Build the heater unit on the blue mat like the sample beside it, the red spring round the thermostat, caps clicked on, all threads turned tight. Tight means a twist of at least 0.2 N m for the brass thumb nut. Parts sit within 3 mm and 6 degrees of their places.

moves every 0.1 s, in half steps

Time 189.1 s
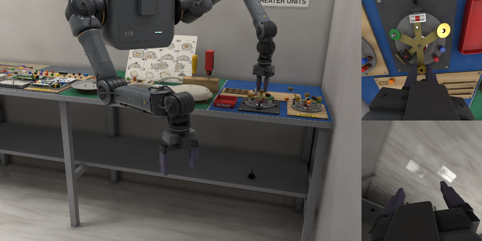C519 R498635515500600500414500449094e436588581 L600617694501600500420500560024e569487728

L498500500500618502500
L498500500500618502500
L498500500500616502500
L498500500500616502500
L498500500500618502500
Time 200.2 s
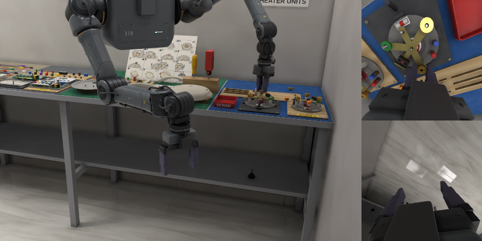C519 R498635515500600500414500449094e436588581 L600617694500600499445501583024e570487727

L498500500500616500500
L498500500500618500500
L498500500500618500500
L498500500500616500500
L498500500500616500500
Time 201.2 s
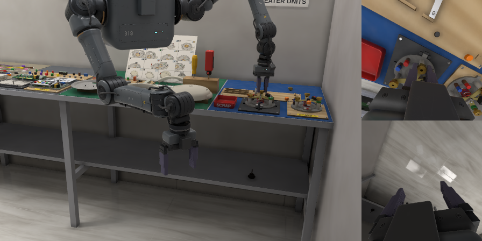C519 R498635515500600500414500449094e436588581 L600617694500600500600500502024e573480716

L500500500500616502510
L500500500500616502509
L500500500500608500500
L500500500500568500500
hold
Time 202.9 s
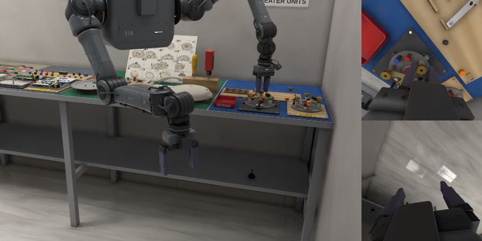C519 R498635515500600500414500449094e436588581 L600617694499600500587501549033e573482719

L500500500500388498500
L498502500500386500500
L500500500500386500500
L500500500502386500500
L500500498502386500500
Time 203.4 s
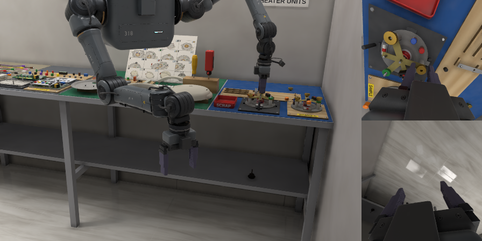C519 R498635515500600500414500449094e436588581 L600617694500600500497500600033e571485724

L500500500500394500481
L500500500500436500500
L500500500500478500500
hold
hold
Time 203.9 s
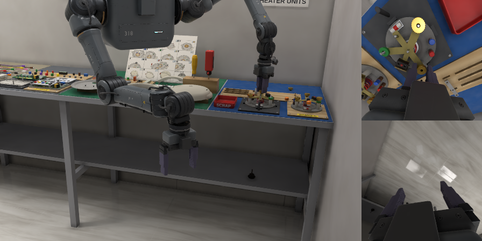C519 R498635515500600500414500449094e436588581 L600617694500600500449500586025e570486726

hold
hold
hold
L500500500500542500500
L500500500500584500500
L500500500500598500500
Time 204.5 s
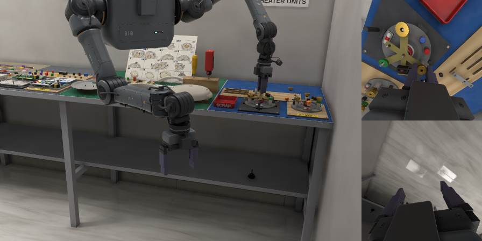C519 R498635515500600500414500449094e436588581 L600617694500600500478500598024e571485725

L500500500500598500500
L500500500500598500500
L500500500500598500500
L498500500500600502500
L500500500500596502500e505494488
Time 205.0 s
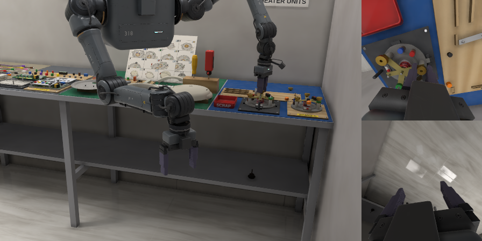C519 R498635515500600500414500449094e436588581 L600618694500600500565500576025e572482720

L500500500500474500500
hold
hold
hold
hold
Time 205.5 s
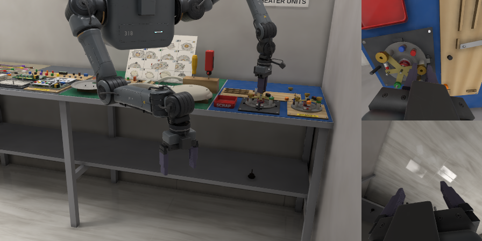C519 R498635515500600500414500449094e436588581 L600617694499600500556500583025e572483722

hold
L502500498500540498500
L504500498500580498500
L502500498500594500500
L500500500500596500500
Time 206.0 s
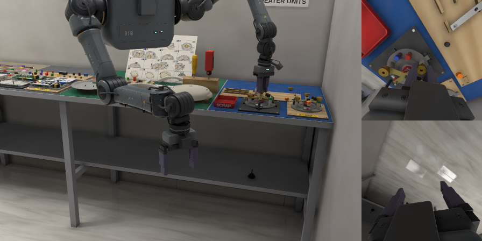C519 R498635515500600500414500449094e436588581 L600618694500600500592500540025e573482719

L500500500500598500500
L500500500500590500500
L500500500500556500500
L500500500500522500500
hold
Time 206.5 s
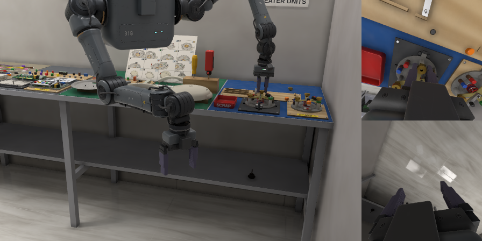C519 R498635515500600500414500449094e436588581 L600618694500600500599500489025e574480715

hold
hold
hold
hold
L500500500500500500510
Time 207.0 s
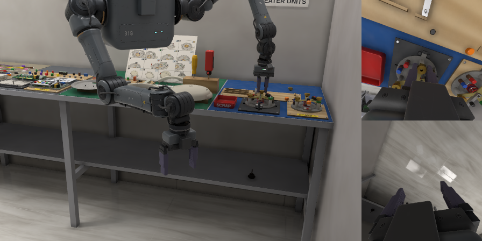C519 R498635515500600500414500449094e436588581 L600618694500600500599500489025e574480715

hold
hold
hold
L502496500
L506482506500496500500
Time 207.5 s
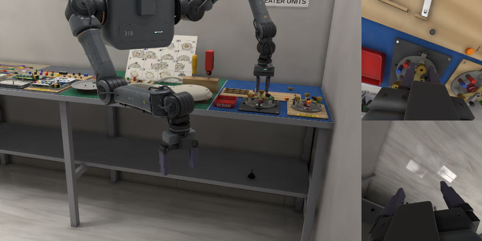C519 R498635515500600500414500449094e436588581 L600617694500600500599500489035e574479715

L513468517498490498500
L536476546498470492500
L558492575499448486500
L570498590495438482500
L571498594493434482500
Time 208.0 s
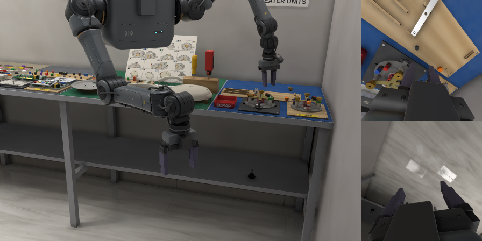C519 R498635515500600500414500449094e436588581 L614613711512599499595489530035e569477719

L573500596491434482500
L573500594489436481500
L573500594487436481500
L573498596485436481500
L573498594483438481500
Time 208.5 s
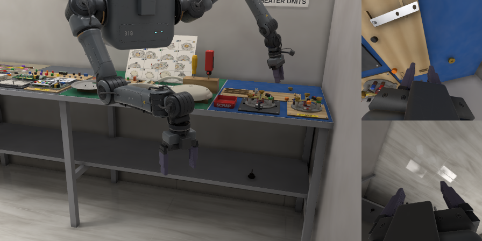C519 R498635515500600500414500449094e436588581 L635612738529596499556484581035e568484728

L574498592481440481500
L568498585481444481500
L558500575483450483500
L543512554483458487500
L528524533485464489500
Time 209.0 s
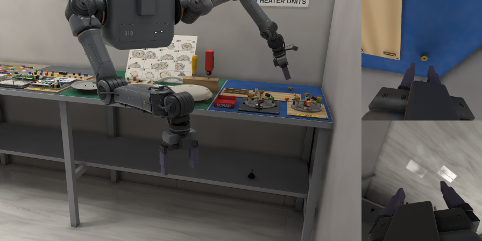C519 R498635515500600500414500449094e436588581 L650614757542591500510496599035e568497735

L513526517490474492500
L506522504494486494500
L502514500496494496500
hold
L500500500500498500500
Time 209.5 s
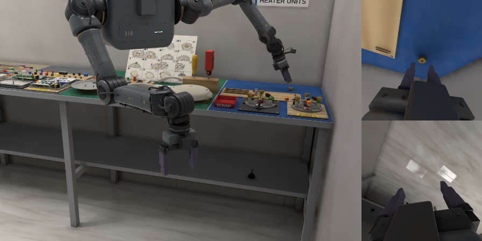C519 R498635515500600500414500449094e436588581 L651618759546589500500500600035e569503736

L500500500
hold
hold
L510516500
L520534501
L522542499
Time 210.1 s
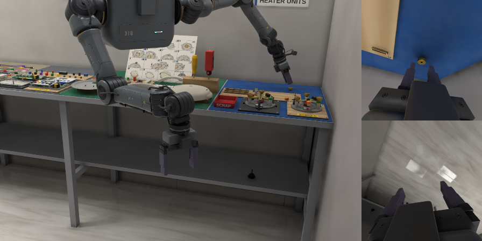C519 R498635515500600500414500449094e436588581 L654622759546589500499500600035e571507734

L522540499
L516532499
L510520500
L506508502
L502502500
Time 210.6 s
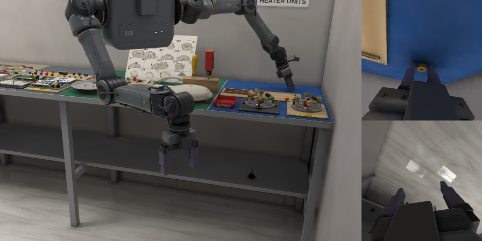C519 R498635515500600500414500449094e436588581 L657629759546589500499500600035e575516731

hold
L500500500500500500481
hold
hold
hold
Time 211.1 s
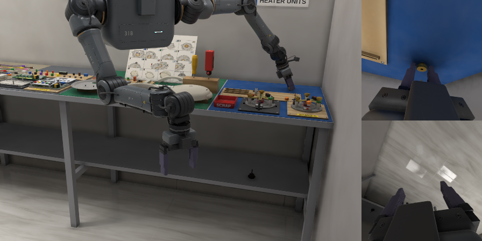C519 R498635515500600500414500449094e436588581 L658629759546589500499500600027e575516731

hold
hold
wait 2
L491486486
L480474467
L463472436e469442528
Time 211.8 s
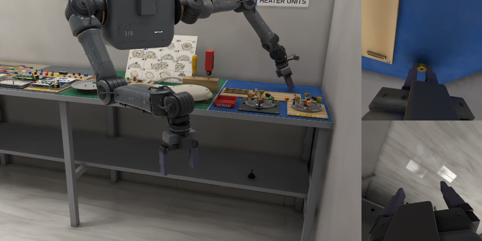C519 R498635515500600500414500449094e436588581 L655626755546589500499500600025e573510733

L449478405
L441480389500502500500
L439480389
L439480391
L439480393
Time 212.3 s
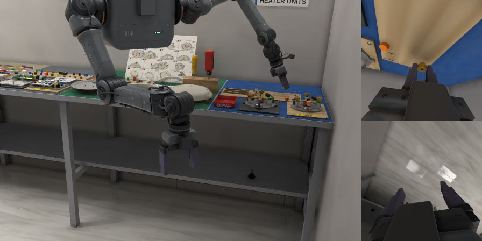C519 R498635515500600500414500449094e436588581 L640620727546589500500500600025e565496737

L439482391
L439482393e492490504
L441482393500502502500e498500502
L441480391e508504494
L441480391e516514491
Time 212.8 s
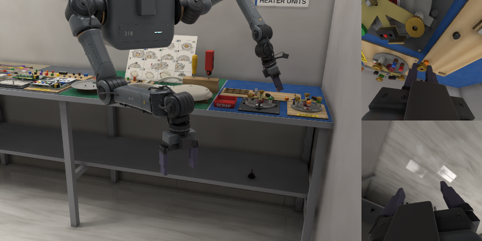C519 R498635515500600500414500449094e436588581 L624615700546589500501500600025e564493737

L443482395e523526489
L448484407
L458486422
L469490442500500500500
L478494461
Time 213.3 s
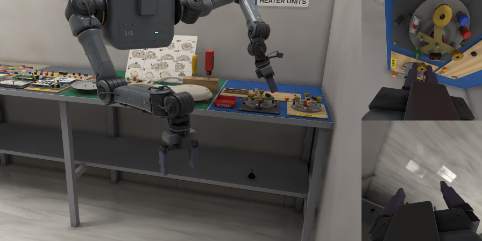C519 R498635515500600500414500449094e436588581 L609610673546589500501500600025e571501732

L487498479
L494500490
hold
hold
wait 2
L500506500
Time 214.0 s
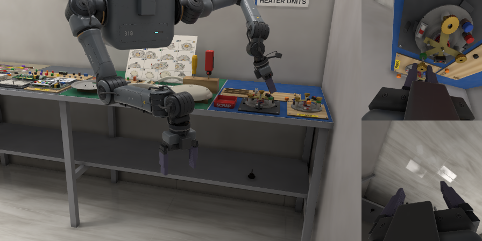C519 R498635515500600500414500449094e436588581 L608610670546589500501500600025e573503731

L500510500
L500510500
L500508500
L500508500
L500510498
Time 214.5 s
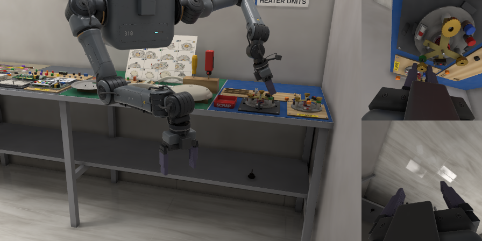C519 R498635515500600500414500449094e436588581 L608612670545589500501500600025e574504730

L500510498
L500506500
hold
hold
L500500500500500500510
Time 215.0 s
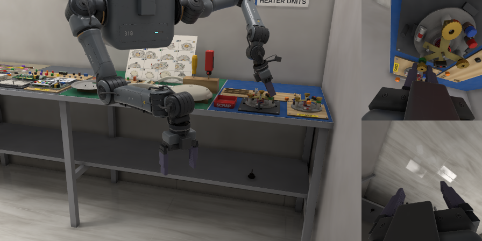C519 R498635515500600500414500449094e436588581 L608614670546589500501500600025e574504730

L500500500500500500508
hold
hold
hold
hold
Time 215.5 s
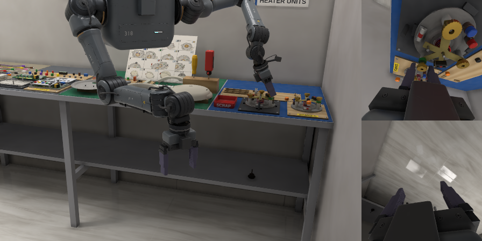C519 R498635515500600500414500449094e436588581 L608614670546589500501500600033e574504730

L500498500
L500490500498496508500
L500480500497490520500
L496484500494478540500
L492494500493470556503
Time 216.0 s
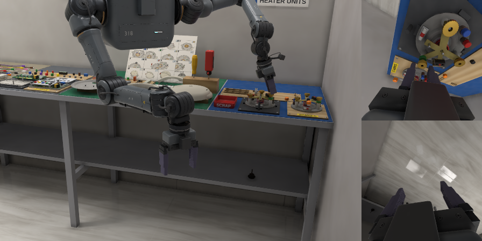C519 R498635515500600500414500449094e436588581 L607611670535594500495502600033e574504731

L492504500495472552500
L494512500496478540500
L494518500499488522500
L498518500502496508478
L500512500
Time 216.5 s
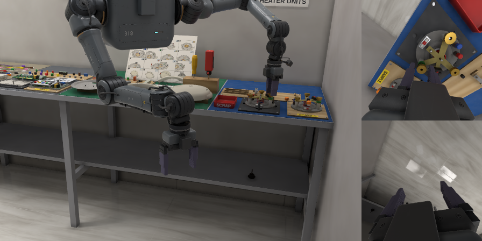C519 R498635515500600500414500449094e436588581 L606614670500600501475499597036e577508727

L500504500
hold
hold
hold
hold
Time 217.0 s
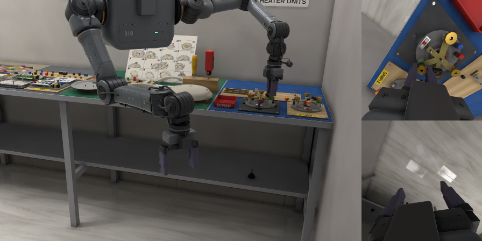C519 R498635515500600500414500449094e436588581 L606615670500600501475499597025e577509727

hold
hold
hold
L500500500498546500500
L500500500498590500500
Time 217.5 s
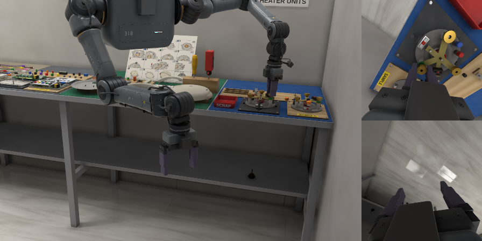C519 R498635515500600500414500449094e436588581 L606615670500600500489500599025e577508727

L500500500500604500500
L500500500500606500500e500498500
L500500500498606500500
L500500500500604502500
L500500500500604502500
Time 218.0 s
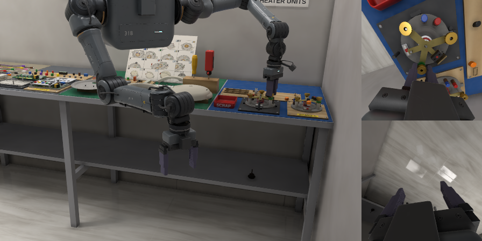C519 R498635515500600500414500449094e436588581 L606615670501600500578499563025e577507726

L500500500498606502500
L500500500498606502500e498502504
L500500500500606500500
L500500498500606500500
L500500500500606502510
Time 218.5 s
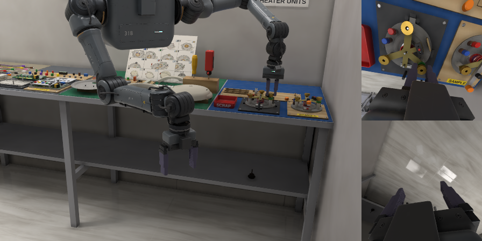C519 R498635515500600500414500449094e436588581 L606615670501600500594499467025e577506726

L500500500500604502509
L500500500500590500500
L500500500500512500500
L498500500500426502500
L500500500500388500500
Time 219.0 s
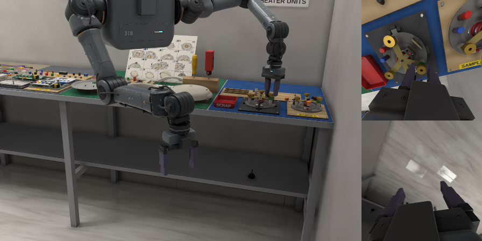C519 R498635515500600500414500449094e436588581 L606615670500600499580500441034e577505726

L500500500502384500500
L500500500500384500500
L500500500500382498500e498510506
L500500500500382500500
L500500498500384500500
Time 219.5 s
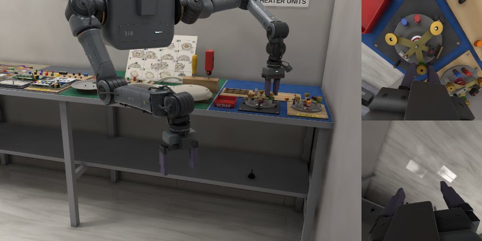C519 R498635515500600500414500449094e436588581 L606615670500600500588500547034e577507727

L500500500500384500500
L500500500500382500500
L500500502500382500500
L500500500502384500500
L500500500502384500500
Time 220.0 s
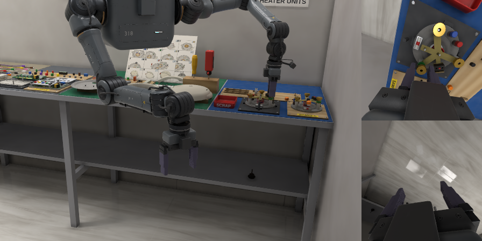C519 R498635515500600500414500449094e436588581 L606615670500600500497500600034e577508727

L500500500500382498500
L500500500500382498500e498508506
L500500500500384500500
L500500500500384500500
L500500500500382500500
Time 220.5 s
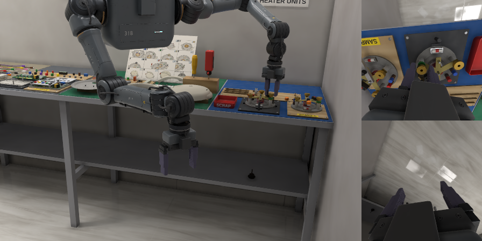C519 R498635515500600500414500449094e436588581 L606615670500600500409500540034e577509728

L500500500500382500500
L500500500500384500500
L500500500500384500500
L500500500500384500500
L500500500500382500500
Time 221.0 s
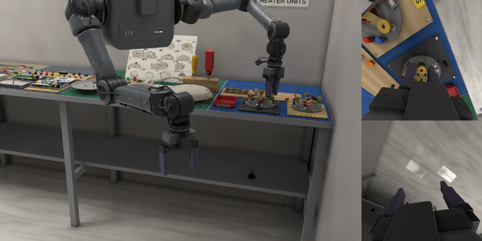C519 R498635515500600500414500449094e436588581 L606615670500600500424500435034e577510728

L500500500500382500500e498510504
L500500500500384500500
L498500500500400500481
L500500500500482500500
L500500500500570500500
